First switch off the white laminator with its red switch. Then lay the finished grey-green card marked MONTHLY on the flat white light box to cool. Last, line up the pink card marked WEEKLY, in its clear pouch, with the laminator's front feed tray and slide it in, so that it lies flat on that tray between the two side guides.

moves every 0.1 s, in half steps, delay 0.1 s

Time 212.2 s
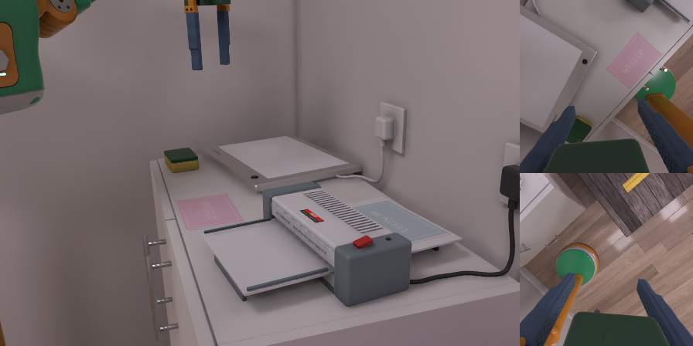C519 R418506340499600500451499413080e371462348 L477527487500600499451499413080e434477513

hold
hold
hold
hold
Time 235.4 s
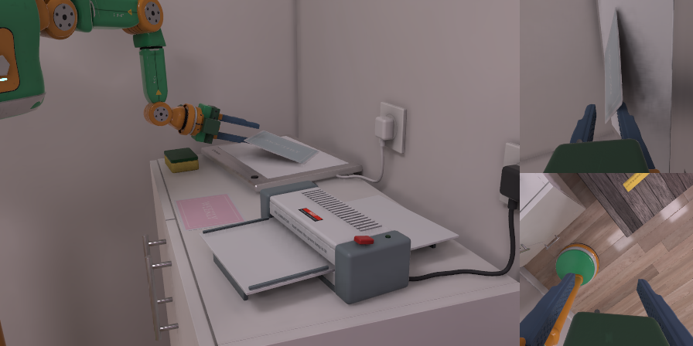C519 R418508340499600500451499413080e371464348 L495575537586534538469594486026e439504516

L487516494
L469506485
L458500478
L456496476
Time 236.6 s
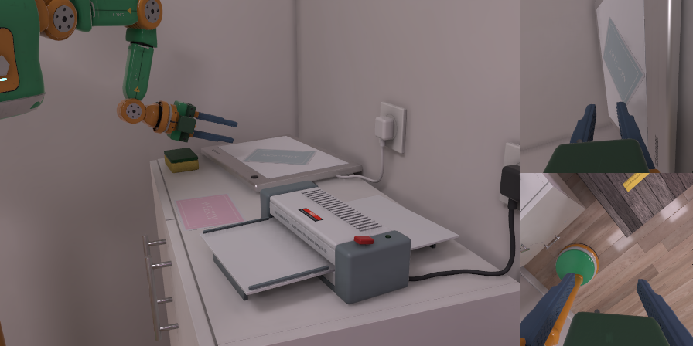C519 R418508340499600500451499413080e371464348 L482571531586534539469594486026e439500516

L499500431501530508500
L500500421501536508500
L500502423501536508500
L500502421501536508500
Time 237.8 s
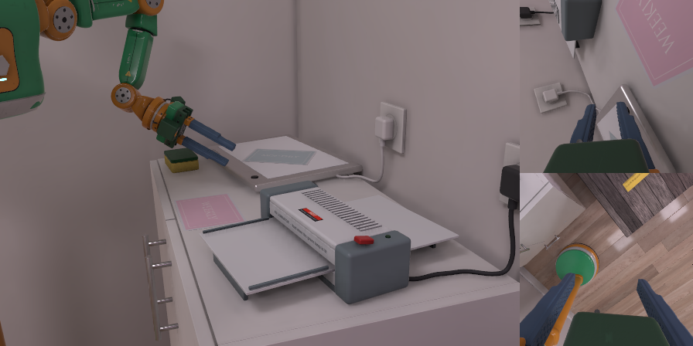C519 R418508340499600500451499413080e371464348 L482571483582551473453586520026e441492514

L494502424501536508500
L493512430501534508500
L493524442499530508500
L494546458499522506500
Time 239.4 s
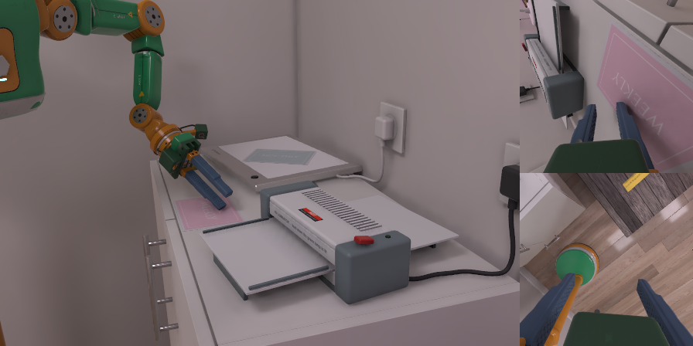C519 R418508340499600500451499413080e371464348 L478585461565556448457583536025e439506515

L439506483
L453508487
L468506491501502504500
L481496495
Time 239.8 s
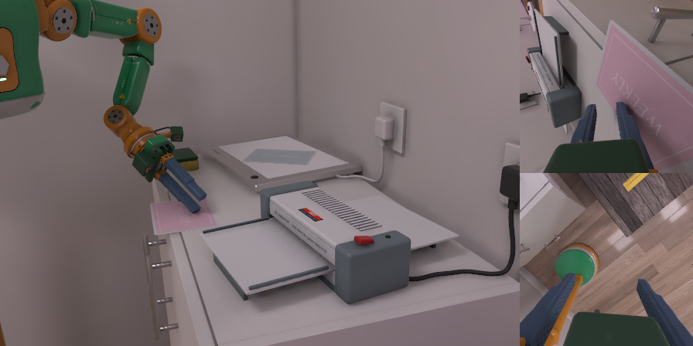C519 R418508340499600500451499413080e371464348 L467585459565556448457583536025e438509516

L485486496
L463482494493502491500
L430484491483502480500
L415486489480500477500
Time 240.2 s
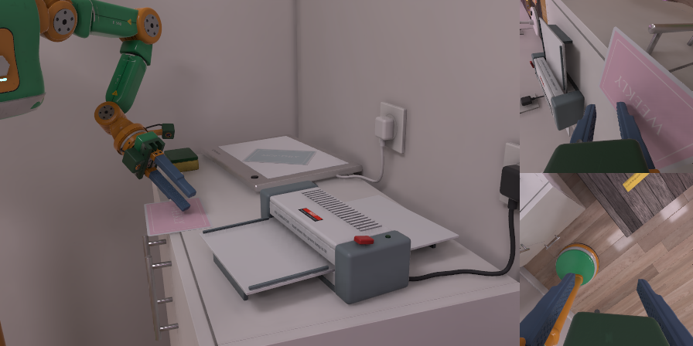C519 R418508340499600500451499413080e371464348 L461582457567552446460586533026e435512516

L415488489480500475500
L427494489478502475500
L442504491478502475500
L461518494480502475500
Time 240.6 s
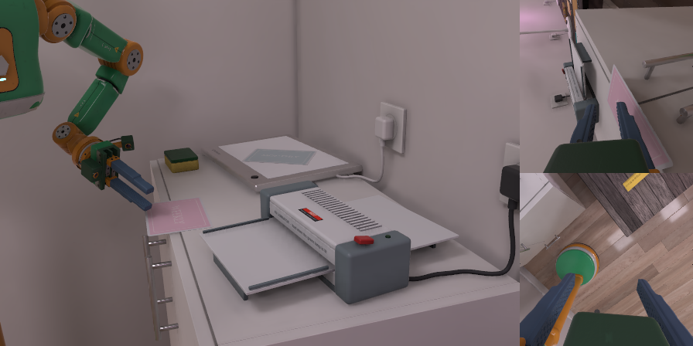C519 R418508340499600500451499413080e371464348 L444580455575529440478596518026e422527515

L477532495480502477500
L488542498485502482500
L494542499492500489500
L498528500497500496500
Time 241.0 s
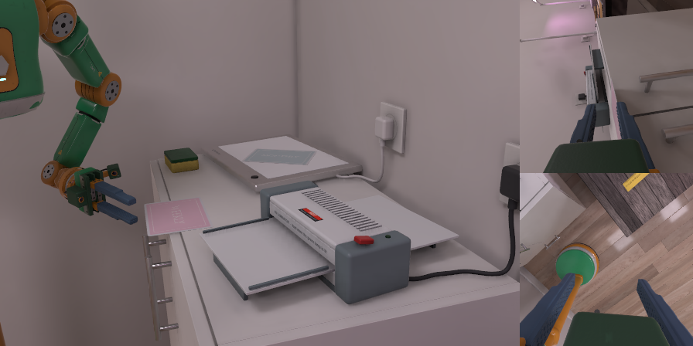C519 R418508340499600500451499413080e371464348 L439588455577508437494600505026e413540506

hold
hold
hold
L498502500
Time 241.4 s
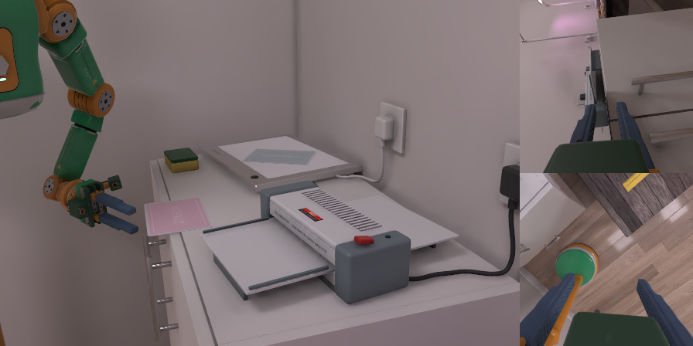C519 R418508340499600500451499413080e371464348 L439590454577507437495600504026e413541505

L500502502
L517500507
L535500515
L541500516
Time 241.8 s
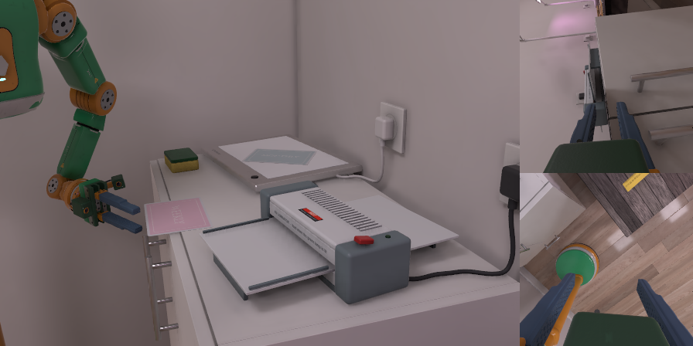C519 R418508340499600500451499413080e371464348 L443590456577507437495600505026e415540506

L541500516500500500474
L524498510
L507492503
L498486500
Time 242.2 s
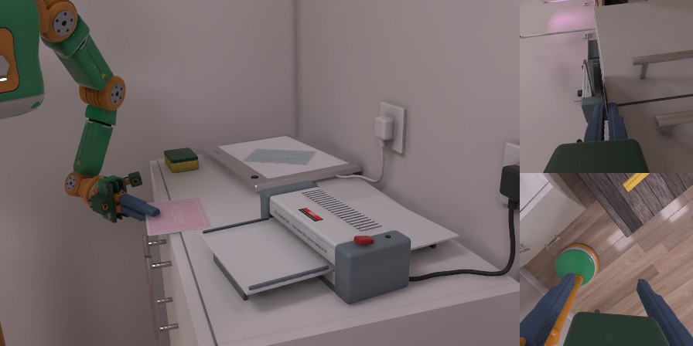C519 R418508340499600500451499413080e371464348 L449589458577507436494600505000e418538508

L498476500
L498448500
L498428500
L498450500
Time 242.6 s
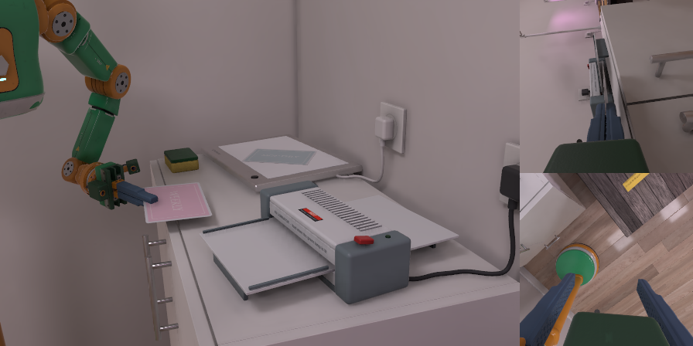C519 R418508340499600500451499413080e371464348 L449579458577508437494600505000e422530513

L498482500
L498496500
hold
L501498494498498498500
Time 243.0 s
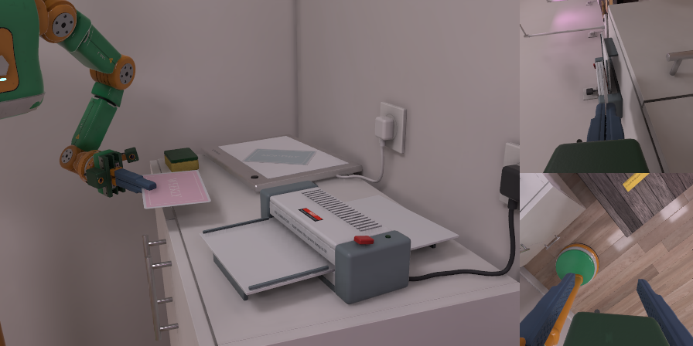C519 R418508340499600500451499413080e371464348 L449577458577507437494600505000e423529514

L513498464498496498500
L526498431498494498500e509526480
L532496416498494498500
L531496414500494498500
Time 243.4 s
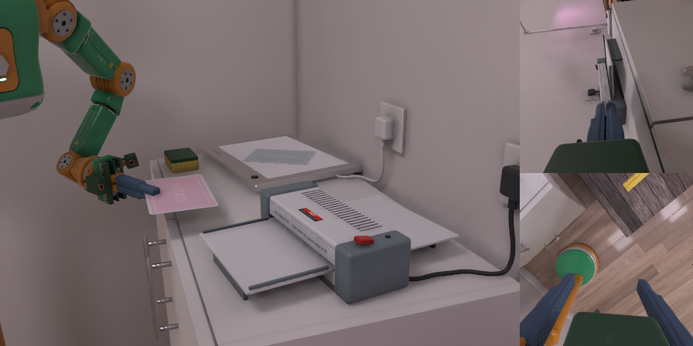C519 R418508340499600500451499413080e371464348 L454576445580505440496600503000e423534510

L527498415500494498500
L525498415498494498500
L523500413498496500500
L522500410498496500500
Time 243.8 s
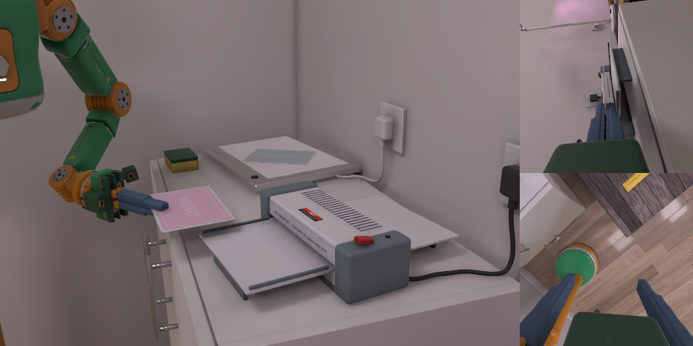C519 R418508340499600500451499413080e371464348 L461575426583503445497600501000e422544499

L520502410498496498500
L519502412500496498500
L518504418500496500500
L519510424498496500500
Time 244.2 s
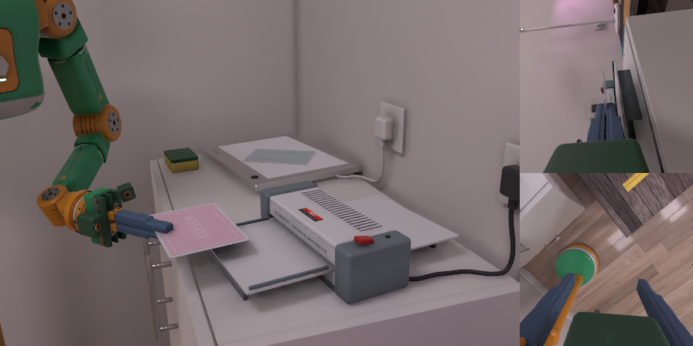C519 R418508340499600500451499413080e371464348 L466576406586500449499600499000e420553482

L518516434
L516520449
L510516472
hold
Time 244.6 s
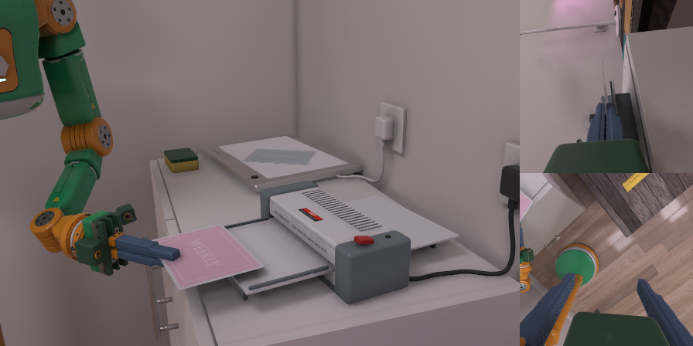C519 R418508339499600500451499413080e371464348 L469579394587500450500600498000e420555469

hold
hold
hold
hold
L500500502
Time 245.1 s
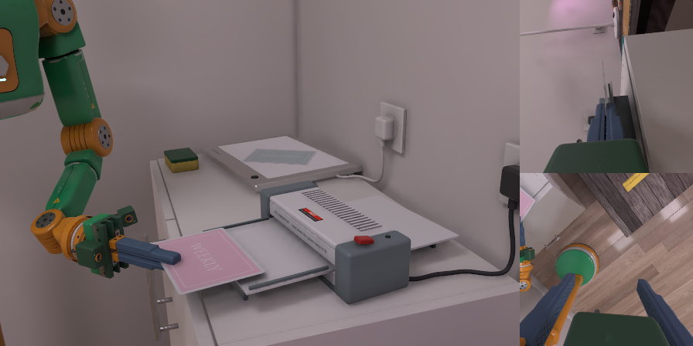C519 R418508340499600500451500413080e371464348 L469579394586500449499600499000e420555469

L502502502
hold
hold
hold
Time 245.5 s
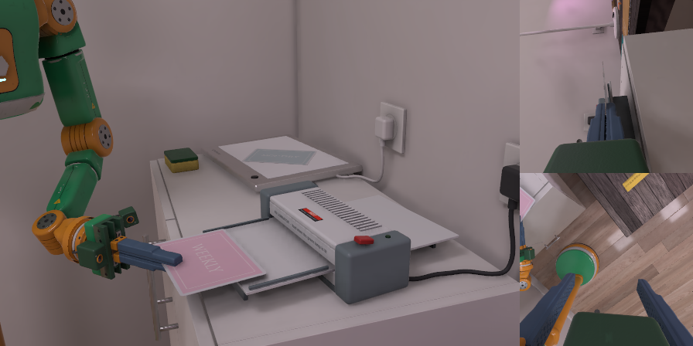C519 R418508340499600500451500413080e371464348 L470580394586500449499600499000e420555469

L512500510
L524502514
L531504517
L531506517
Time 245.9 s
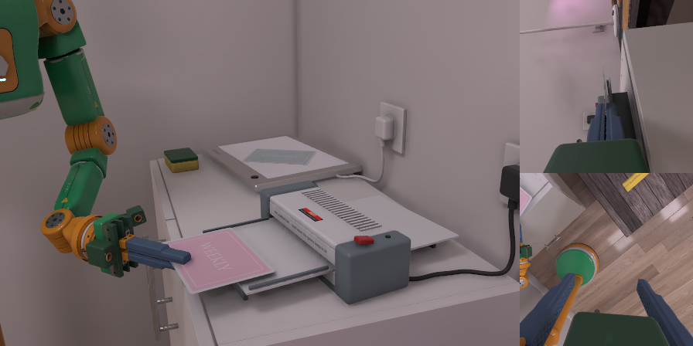C519 R418508340499600500451500413080e371464348 L474580396586500449499600499000e423554471

L529504516
L526504514500500500520
L516504510
hold
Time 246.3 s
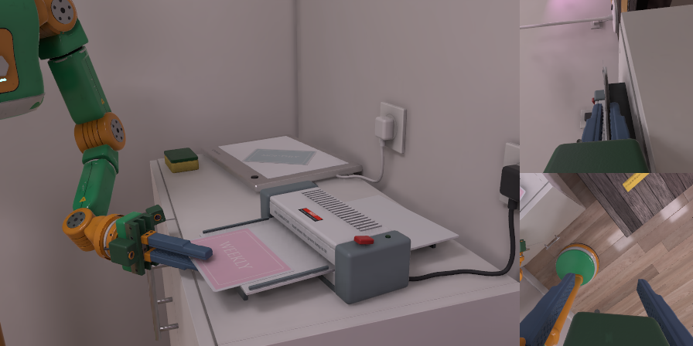C519 R418508340499600500451500413080e371464348 L480581399586500449499600499020e426553472

L498500502
L494502499
L469502485
L449500471
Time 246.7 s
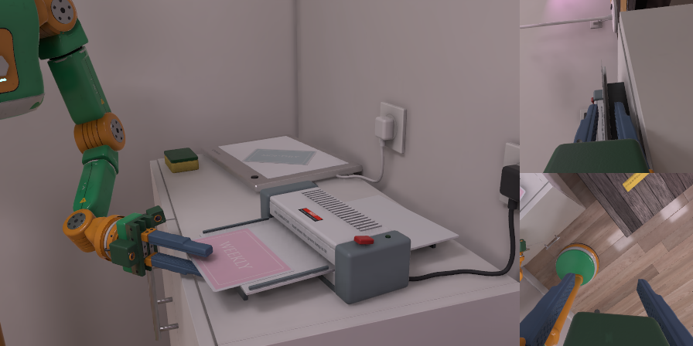C519 R418508340499600500451499413080e371464348 L477582397586500449499600499020e424554471

L462500480
L487500496
L498500502
L500500502500500500480
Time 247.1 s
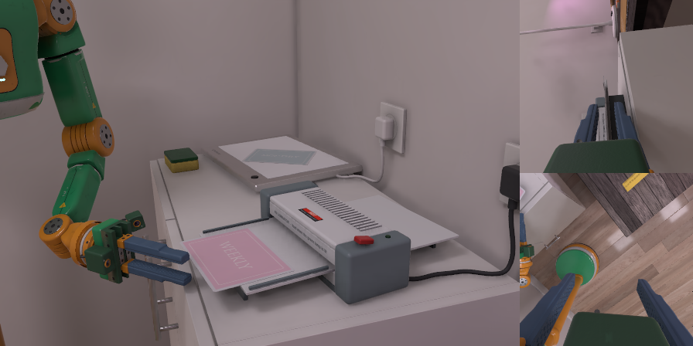C519 R418508340499600500451500413080e371464348 L472582394586500449499600499020e421554468

hold
hold
hold
hold
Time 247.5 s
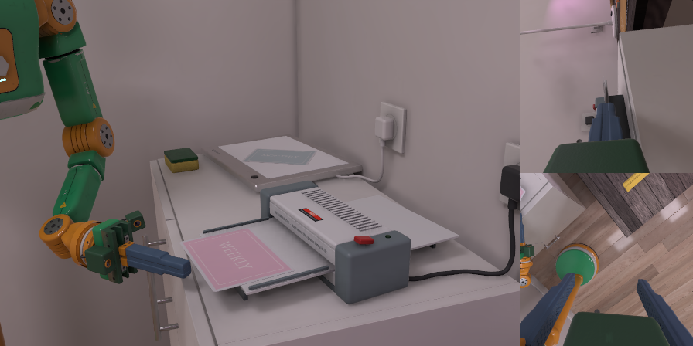C519 R418508340499600500451500413080e371464348 L472582394586501449499600499000e421554468

hold
L509500509
L519500515
L531498519
L540498522
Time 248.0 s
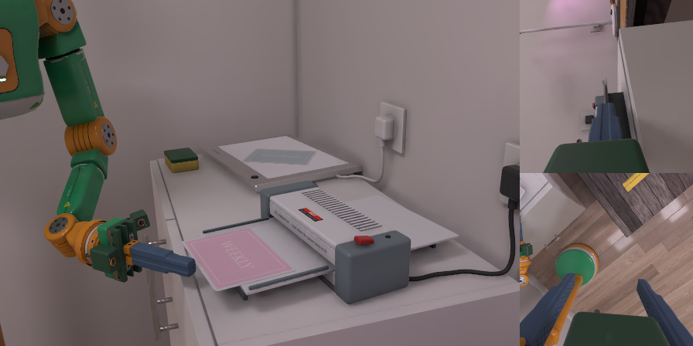C519 R418508340499600500451500413080e371464348 L475582396586501449499600499000e424554470

L531500517
L516500510
L505500505
hold
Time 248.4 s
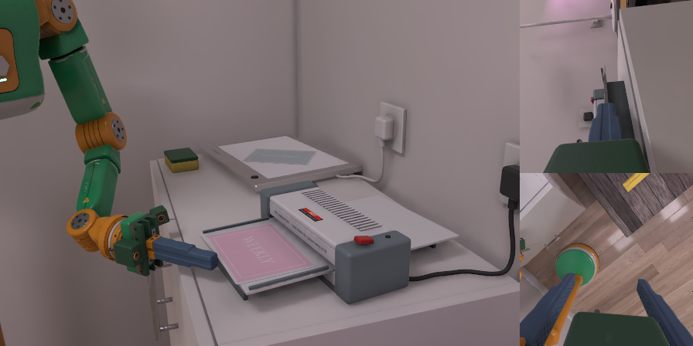C519 R418508340499600500451499413080e371464348 L481582399586501449499600499000e426553472

hold
hold
L474476490500500502540
L448452480500500502540
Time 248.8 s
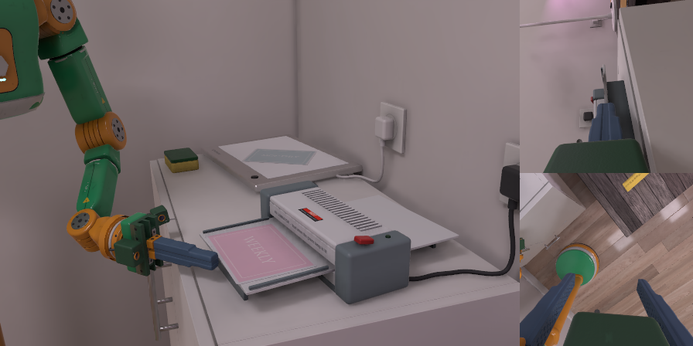C519 R418508340499600500451500413080e371464348 L480581398586501449499600499000e425553473

L446438478500500500540
L455428481500502498540e489502506
L461422484500502498532
L468424487
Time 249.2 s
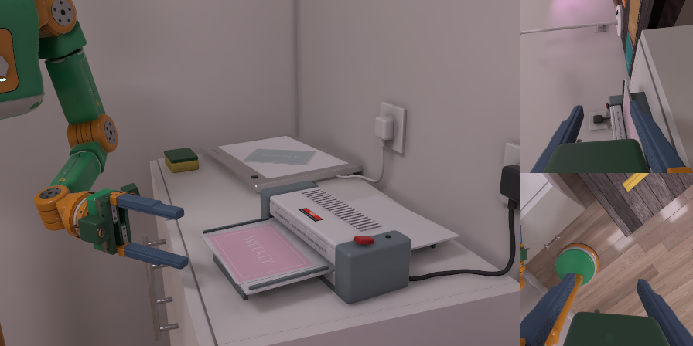C519 R418508340499600500451500413080e371464348 L469566394586502449498600500079e421554474

L481452493
hold
hold
hold
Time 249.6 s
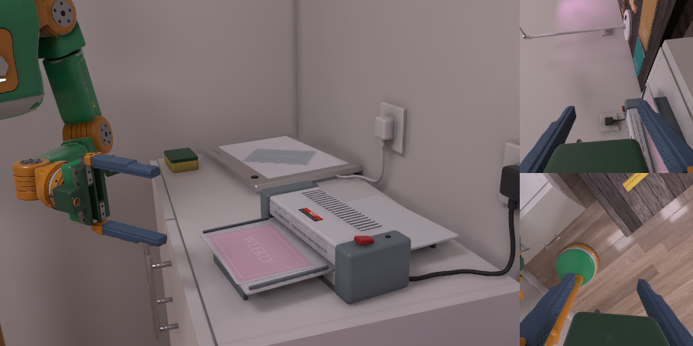C519 R418508340499600500451500413080e371464348 L466558392586502449498600500080e419554474

hold
hold
hold
hold
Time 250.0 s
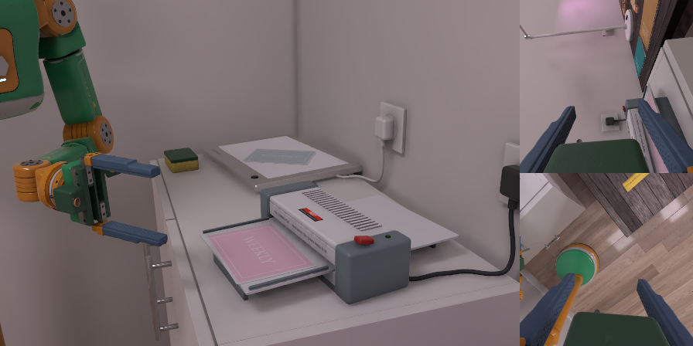C519 R418508340499600500451500413080e371464348 L466558392586501449499600500080e419554474

hold
hold
hold
hold
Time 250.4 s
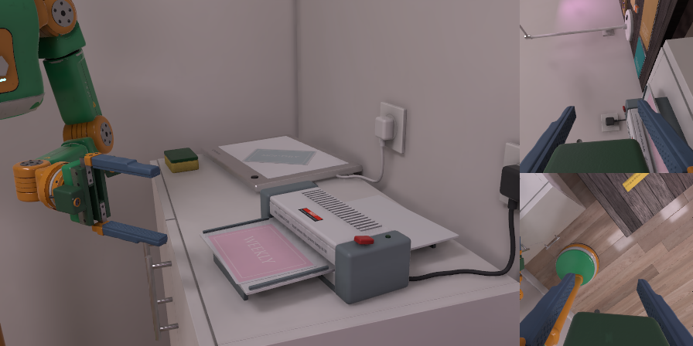C519 R418508340499600500451500413080e371464348 L466558392586501449499600500080e419554474

done
